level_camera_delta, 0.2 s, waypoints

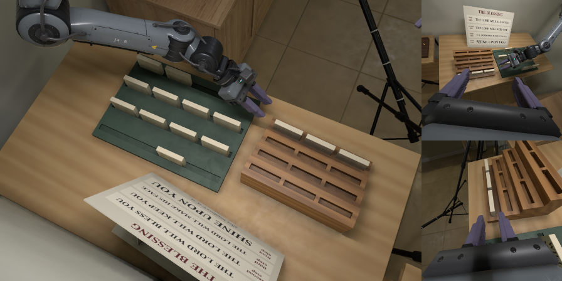R 83 886 418, 66 65 -36, -47 -1 -88, 32. L 327 591 488, -62 63 -48, -64 -5 76, 94. Base. Camera 998, -6 94 35, 100 6 0

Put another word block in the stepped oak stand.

R456499525500500500500 L500500500 B500500500
